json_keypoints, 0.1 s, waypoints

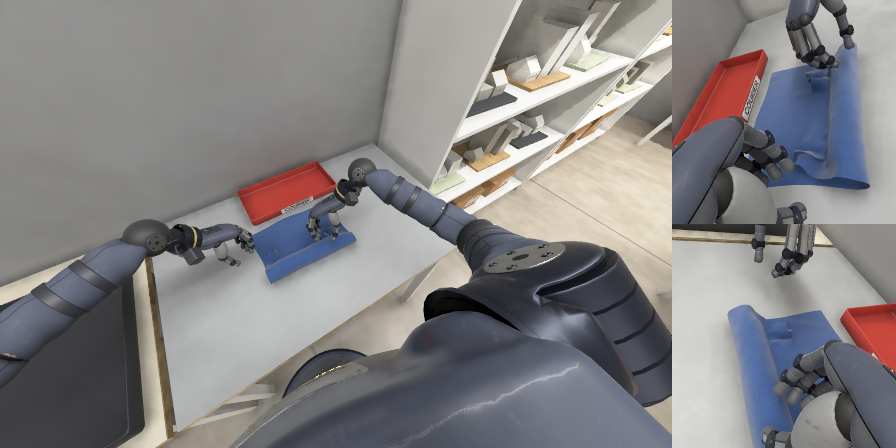R 451 -181 87, -34 15 -93, 58 81 -8, 30, tips 15 24 124, 21 69 125, 4 69 125, -12 70 122, -27 72 109. L 492 48 106, -18 -12 -98, -51 86 -1, 30, tips 15 -24 124, 21 -70 126, 4 -69 125, -12 -70 122, -28 -72 109. Base. Head -29 54. Camera 114 -35 652, 52 -28 -81, -48 -88 0
{"right": {"points": [491.7, -199.1, 198.1, 436.4, -201.2, 88.6, 465.4, -160.5, 84.7], "thumb": [14.9, 24.3, 124.2], "index": [21.2, 69.4, 125.3], "middle": [3.8, 69.2, 124.9], "ring": [-12.4, 69.9, 121.9], "little": [-27.3, 71.8, 108.7]}, "left": {"points": [513.8, 62.5, 222.9, 479.4, 70.0, 105.4, 505.2, 26.8, 105.9], "thumb": [15.2, -24.0, 124.3], "index": [20.8, -69.6, 125.6], "middle": [4.1, -69.1, 125.1], "ring": [-12.3, -69.6, 122.0], "little": [-27.5, -71.6, 109.5]}, "base": [0.0, 0.0, 0.000], "head": [-0.500, 0.941]}

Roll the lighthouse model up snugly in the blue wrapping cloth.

{"right": {"points": [438.5, -173.0, 200.0, 398.9, -168.5, 84.0, 440.6, -139.6, 82.0], "thumb": [15.0, 23.7, 123.9], "index": [21.2, 69.3, 125.2], "middle": [3.8, 69.8, 125.4], "ring": [-12.4, 69.3, 122.0], "little": [-28.0, 71.4, 109.4]}, "left": {"points": [481.7, 93.5, 230.6, 467.7, 101.8, 109.1, 502.3, 64.8, 113.1], "thumb": [15.2, -23.8, 124.2], "index": [20.9, -69.7, 125.2], "middle": [3.8, -68.6, 125.0], "little": [-27.6, -71.9, 109.5]}, "base": [0.1, 0.0, 0.000], "head": [-0.501, 0.938]}
